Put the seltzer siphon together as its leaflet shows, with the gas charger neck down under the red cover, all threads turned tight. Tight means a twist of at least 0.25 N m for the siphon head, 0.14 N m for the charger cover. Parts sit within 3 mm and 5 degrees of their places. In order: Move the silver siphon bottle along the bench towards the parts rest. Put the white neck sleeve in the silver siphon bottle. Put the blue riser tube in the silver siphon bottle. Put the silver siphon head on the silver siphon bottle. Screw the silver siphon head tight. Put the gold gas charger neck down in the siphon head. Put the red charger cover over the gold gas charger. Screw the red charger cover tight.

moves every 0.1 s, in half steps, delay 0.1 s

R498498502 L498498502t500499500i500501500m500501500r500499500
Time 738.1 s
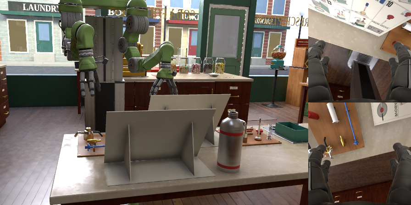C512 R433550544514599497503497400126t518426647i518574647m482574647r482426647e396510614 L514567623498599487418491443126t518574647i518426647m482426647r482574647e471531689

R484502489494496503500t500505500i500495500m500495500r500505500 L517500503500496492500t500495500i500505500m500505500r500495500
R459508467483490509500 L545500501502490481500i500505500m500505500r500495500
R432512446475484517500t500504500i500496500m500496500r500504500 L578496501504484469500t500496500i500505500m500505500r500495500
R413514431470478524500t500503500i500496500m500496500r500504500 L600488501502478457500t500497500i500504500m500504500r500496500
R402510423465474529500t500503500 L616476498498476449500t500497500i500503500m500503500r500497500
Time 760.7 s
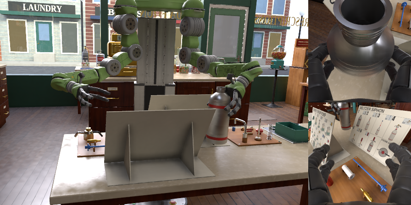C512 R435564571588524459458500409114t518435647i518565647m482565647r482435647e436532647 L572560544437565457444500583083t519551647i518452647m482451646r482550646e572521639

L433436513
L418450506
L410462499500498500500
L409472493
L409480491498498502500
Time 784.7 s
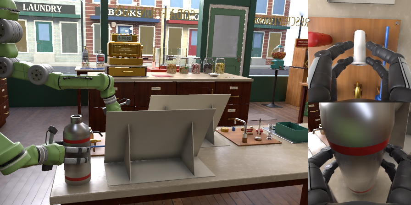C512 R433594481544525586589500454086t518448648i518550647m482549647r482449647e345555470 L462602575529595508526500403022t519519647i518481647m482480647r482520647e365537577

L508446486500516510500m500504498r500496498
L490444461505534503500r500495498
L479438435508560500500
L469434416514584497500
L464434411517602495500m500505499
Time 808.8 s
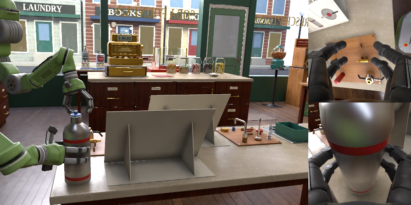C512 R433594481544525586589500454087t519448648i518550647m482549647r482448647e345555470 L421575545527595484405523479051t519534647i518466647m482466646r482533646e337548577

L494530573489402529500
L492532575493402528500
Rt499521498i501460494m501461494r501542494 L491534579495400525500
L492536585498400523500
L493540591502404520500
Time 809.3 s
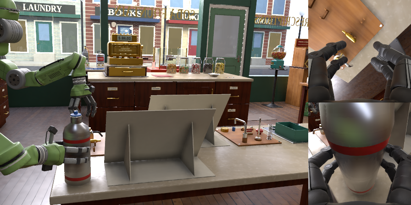C512 R433594481544525586589500454087t518448647i518550647m482549647r482448647e345555470 L419584564512599492450499413051t519534647i518466647m482466646r482533646e338543579

L491544591503412518500e512500512
L491544581505430513500
L492540565505454507500
L496536542505474503500
L498532519
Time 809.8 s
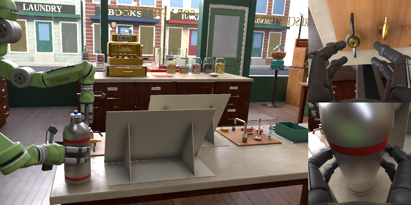C512 R433594481544525586589500454087t518448647i518550647m482549647r482448647e345556470 L417595586500600499519499402051t519534647i518466647m482466646r482533646e341543582

L497520507502498500500
L498506500
hold
hold
hold
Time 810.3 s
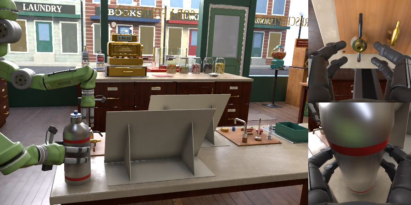C512 R433594481544525586589500454086t518448647i518550647m482549647r482448647e345556470 L417600588500600500524500403051t519534647i518466647m482466646r482533646e341544582

hold
hold
L498500498
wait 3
L498518502t500498500i500503500m500503500r500498500
L499538504500502500500t500493499i500510499m500509499r500491499
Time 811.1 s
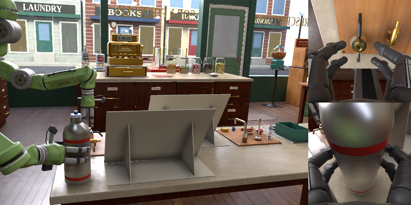C512 R433594481544525586589500454086t518448647i518550647m482549647r482448647e345556470 L417600588500600500524500403051t519534647i518466647m482466646r482533646e341544582

L499550504t500498500i500503500m500503500r500497500
L498554502i500499500m500499500r500501500
L498548500
L498534500
L498516500
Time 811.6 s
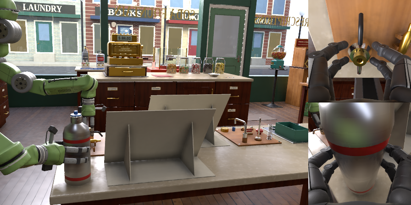C512 R433594481544525586589500454086t518448647i518550647m482549647r482448647e345556470 L417613588499600500523500403045t519531647i518470647m482469646r482531646e341549582

hold
L498498500
hold
Lt500497500i500503500m500502500r500498500
Lt500491500i500508500m500508500r500492500
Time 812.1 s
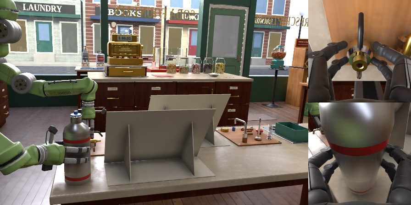C512 R433594481544525586589500454086t518448647i518550647m482549647r482448647e345556470 L417615588500600500523500403046t519531647i518469647m482469646r482531646e341550582

Lt500488500i500512500m500511500r500489500
Lt500495500i500510500m500511500r500489500
Li500501499m500501500r500499500
Lt500489496i500515495m500514495r500486496
Lt500478491i500528488m500528488r500473488
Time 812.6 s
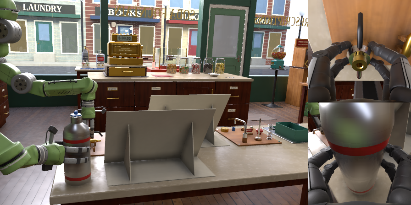C512 R433594481544525586589500454086t518448647i518550647m482549647r482448647e345556470 L417615588500600500523500403031t519523647i518476647m482475647r482525647e341550582

Lt500473487i500537482m500536482r500464482
L498494500t499475488r500466483
L498474500t499476489r500467484
L499452496r500467485
L500438482500504500500
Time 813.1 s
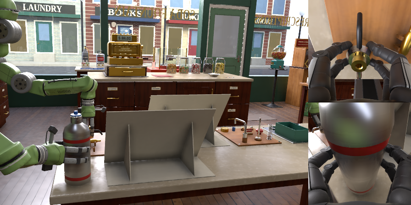C512 R433594481544525586589500454086t518448647i518550647m482549647r482448647e345556470 L417610588500600500523500403027t520521646i518477646m482477646r482522645e340548582

L505434462500508500500
L509430433500514500500e516476487
L513426410500518500500e523476481
L515426399498522500500
L516430395498526500500
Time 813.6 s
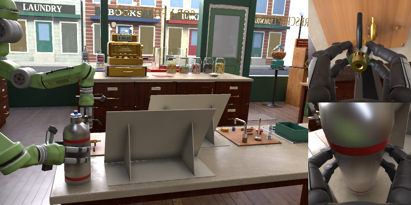C512 R433594481544525586589500454086t518448647i518550647m482549647r482448647e345555470 L420591569501600500510500400027t520521646i518477646m482477646r482522645e344541578

L516432393498530502500
L516432391498532502500
L516434391498532500500
L516434391500534500500
L516434391498534500500e547460448
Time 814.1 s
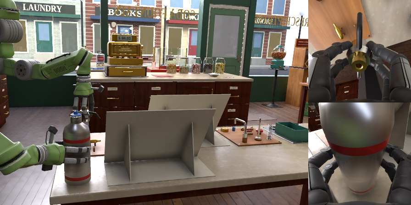C512 R433594481544525586589500454086t518448647i518550647m482549647r482448647e345555470 L424576543500600501484501401027t520521646i518477646m482477646r482522645e353532570

L516436393498532500500
L516438393498532498500
L514436391498532498500
L514438391498530498500
L516438393498526498500
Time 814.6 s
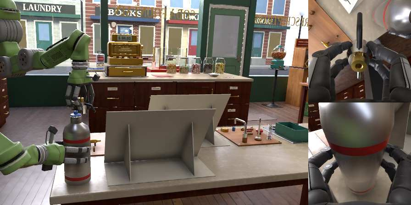C512 R433594481544525586589500454086t518448647i518550647m482549647r482448647e345555470 L429559513500600501454500411027t520521646i518478646m482477646r482522645e365518555

L515442397498522498500
L514446404498518498500e536446434
L511458420498512498500e532460443
L509474439498508498500
L505496464
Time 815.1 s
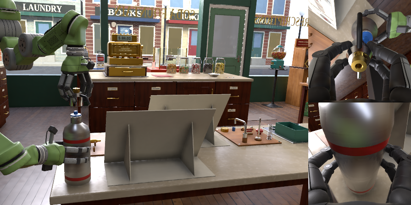C512 R433594481544525586589500454086t518448647i518550647m482549647r482448647e345556470 L433546487499600501440500420027t520521646i518478646m482477646r482522645e375503537

L501512485498502498500
L500512498
hold
Lt498477490i501535482m501535483r501467485
Li501535482m501535483r501467485
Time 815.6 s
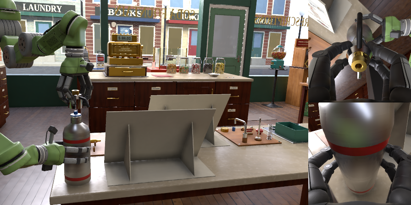C512 R433594481544525586589500454086t518448647i518550647m482549647r482448647e344556470 L434548483500600500439500421027t520521646i518478646m482477646r482522645e377502533

Li501535482m501535483r501467485
Rt501522499i499460494m499462494r499543494 Li501535483m501535484r501467485
Li501535483m501535484r501467485
L497498505i501535482m501535483r501467485
Li501535482m501535483r501467485
Li501535482m501535483r501467485
Li501535482m501535483r501467485
Li501535482m501535483r501467485
L496498503500494500500i501535482m501535483r501467485
L496502503500484500500i501535482m501535483r501467485
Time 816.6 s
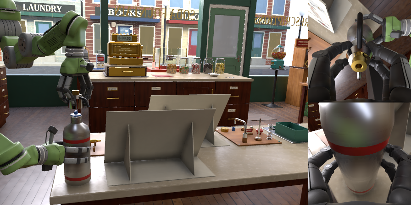C512 R433594481544525586589500454086t519448647i518550647m482549647r482448647e344556470 L434548484500600500439500421027t519521646i518478646m482477646r482522645e377502534

L496504503500478498500i501535482m501535483r502467485
L496506503500476498500i501535482m502535483r502467485
L496510501500478500500i502535482m502535483r502467485
L496516503500482500500i502535482m502535483r502467485
L496520503500488500500i502535482m502535483r502467485
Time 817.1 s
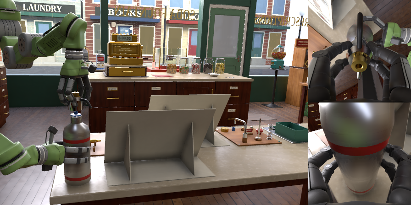C512 R433594481544525586589500454086t519448647i518550647m482549647r482448647e345556470 L434550484500600500454500411027t519521646i518478646m482477646r482522645e376503534

L496522503i502535482m502535483r502467485
L498522502i502535482m502535483r502467485
L498520502i502535482m502535483r502467485
L496512503500518498500i502535482m502535483r502467484
Re502498498 L496506503500552500500i502535482m502535483r502467484e504524497
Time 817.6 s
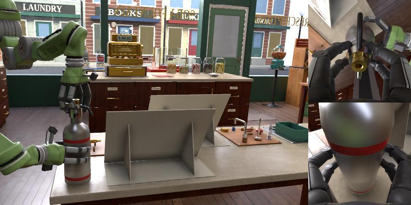C512 R433594481544525586589500454086t519448647i518550647m482549647r482448647e344556470 L434556484500600500459500409027t519521646i518478646m482477646r482522645e376506534

L496500503500582500500i502535482m502535483r502467484
L496500503500600500500i502535483m502535483r502467485
L496500503500610500500i502535483m502535483r502467485
L497500505500612500500i502535482m502535483r502467484
L497500505500612500500i502535482m502535483r502467484
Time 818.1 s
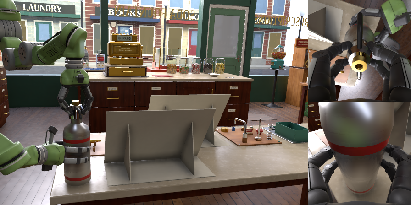C512 R433594481545525586589500454086t519448647i518550647m482549647r482448647e344555470 L434557483501600500408501461027t519521646i518478646m482477646r482522645e376512533

L498500502500610500500i502535483m502535483r502467485
L498500502500612500500i502535483m502535483r502467485
L497500505500612500500i502535482m502535483r502467484
L498500502502612500500i502535482m502535483r502467484
L498500502502610500500i502535482m502534483r502467484
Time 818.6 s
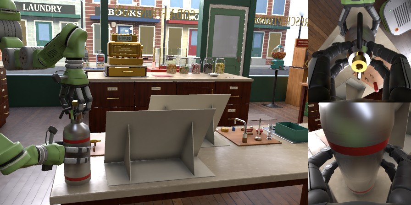C512 R433594481545525586589500454086t519448647i518550647m482549647r482448647e345555470 L433557483501600499421501561027t519521646i518478646m482477646r482522645e377516533

L496500503500610500500i502535483m502534483r502467485e503502495
L498500502500612500500i502535483m502534483r502467485e502496498
L498500502502612500500i502535482m502534483r502467484
L496500503500612500500i502535482m502534483r502467484e504502497
L496500503500612500500i502535483m502534484r502467485e502498500
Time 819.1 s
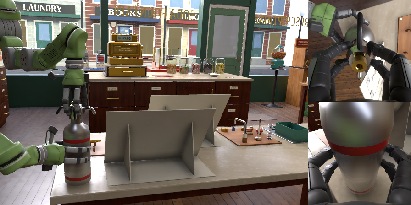C512 R433594481545525586589500454086t519448647i518550647m482549647r482448647e345555470 L434557484500600500512500599027t519521646i518478646m482477645r482522645e378517533

Re504500497 L496500503500610500500i502535483m502534484r502467485e500494500
L496500503500612498500i502535482m502534483r502467484
Re502504498 L496500503500612498500i502535482m502534483r502467484e502502498
L496500503502612500500i502535483m502534484r502467485
L496500503502612500500i502535483m502534484r502467485
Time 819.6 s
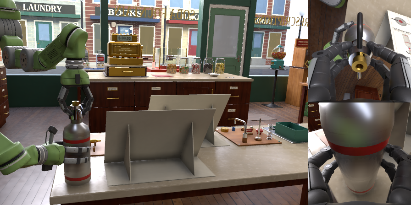C512 R433594481545525586589500454086t519448647i518550647m482549647r482448647e345555470 L434558484500600500592500539027t519521646i518478646m482477645r482522645e378517533

L496500503500612500500i502535482m502534483r502467484
L496500503500612500500i502535482m502534483r502467484
L496500503500612500500i502535483m502534484r502467485
L496500503500612500500i502535483m502534484r502467485
L496500503500608500500i502535483m502534484r502467485
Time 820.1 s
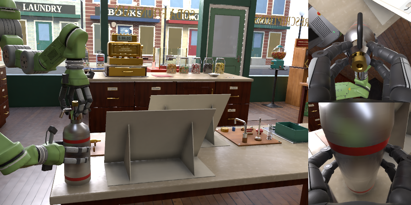C512 R433594481545525586589500454086t519448647i518550647m482549647r482448647e345555470 L434558484500600500580500440027t519521646i518478646m482477645r482523645e379520532

L496500503500602500500i502535482m502534483r502467484
L496500503498576500500i502535482m502534483r502467484
L496500503498536500500i502535482m502534483r502467484
Li502535483m502534484r502467485
Li502534483m502534484r502467485
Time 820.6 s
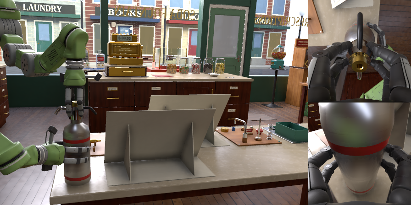C512 R433594481545525586589500454086t519448647i518550647m482549647r482448647e345555470 L434558484500600500517500401027t519521646i518478646m482477645r482523645e379522531

Li502535483m502534484r502467485
L496498503500498500500t499488496i501519493m501518494r501482494
L496492503t500501500i500501500m500501500r500499500
L496478503i500499500m500499500r500501500
L496458503t500501500i500499500m500499500
L498448502500482498500t500500499i500499499m500499499r500500499
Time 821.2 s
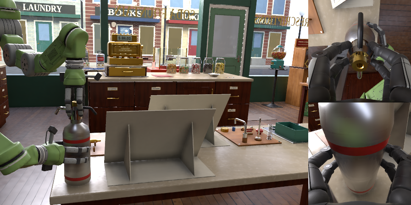C512 R433594481544525586589500454086t519448647i518550647m482549647r482448647e345555470 L433557484499600500517500401032t519524646i518476646m482476646r482525646e379521531

L496462503500448500500t500501499i500499499m500498499r500501499
L496480503500420500500t499506500i500494500m500494500r500505500
L496490503500402500500t499506501i500494501m500495501r500505501
L496498503500396500500t499505501i500495501m500496501r500504501
L496498503500394500500r500503501
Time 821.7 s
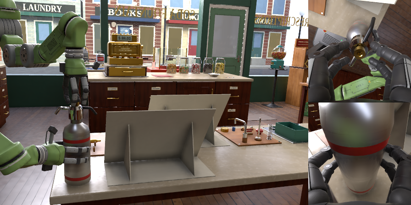C512 R433594481544525586589500454086t519448647i518550647m482549647r482448647e345555470 L433549484500600500565500424041t519529646i518471646m482471646r482529646e379512532

L498498502500392500500
L498498502500392500500
L496498503500392500500
Re502502498 L496498503500392500500e493468505
L496498503500392500500
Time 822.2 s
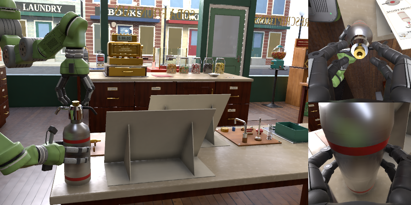C512 R433594481544525586589500454086t519448647i518550647m482549647r482448647e345555470 L434549484500600500599500515046t518531647i518469646m482469646r482531647e377506533

L498498502500392498500e498488502
L496498503500392498500e500504500
L496498503498392500500e502504500
L498498502498392500500e504500499
L498500502500392500500e504498497
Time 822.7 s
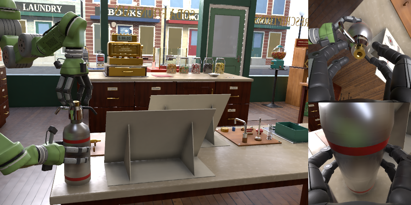C512 R433594481544525586589500454086t519448647i518550647m482549647r482448647e344556470 L433549484500600500539500592046t518531647i518469646m482469646r482531647e376503534

L496498503500392500500e502498498
L496498503500392500500e500500498
L496498503500392500500e502502498
L498498500500392500500e502500500
L498498502498392500500e502498500
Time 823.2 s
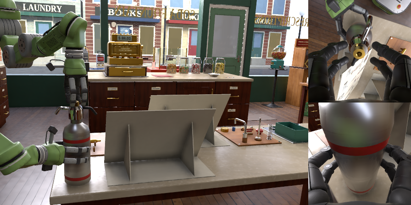C512 R433594481544525586589500454086t519448647i518550647m482549647r482448647e344556470 L433549484500600500443500582046t518531647i518469646m482469646r482531647e377503534

L496498503500392500500e500500500
L496498503500394500500e498500500
L496498503500402498500e502500500
L498510502500428498500
L496532503500466500500
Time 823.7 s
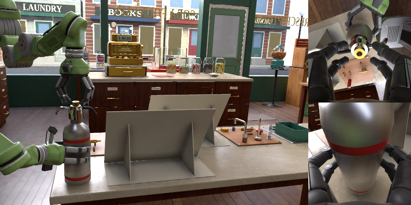C512 R433594481544525586589500454086t519448647i518550647m482549647r482448647e344556470 L434549484500600500400500498046t518531647i518469646m482469646r482531647e377503534

L496542503
L498538502
L498522502
L496508503
hold
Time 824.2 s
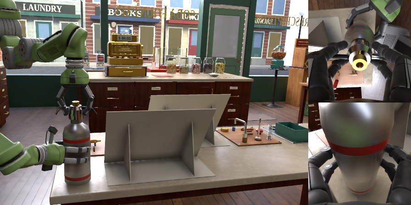C512 R433594481544525586589500454086t519448647i518550647m482549647r482448647e344556470 L434557484500600500401500483046t518531647i518469646m482469646r482531647e376507534

hold
hold
Lt500494500i500505500m500505500r500494500
Lt500489500i500511500m500511500r500489500
Lt500488500i500512500m500511500r500488500
Lt500497499i500505499m500504499r500495499
